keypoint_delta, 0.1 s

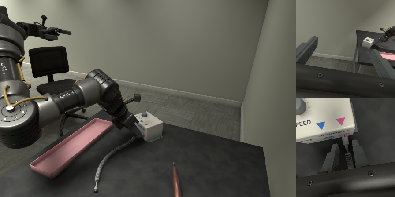R -32 445 675, 47 84 27, 59 -7 -80, 28. L -501 143 1223, 94 7 -32, -33 14 -93, 110. Camera 493, 1 40 92, 100 -4 0

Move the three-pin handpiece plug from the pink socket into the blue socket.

R511512506496503492491504500 L499500500500500499500500499
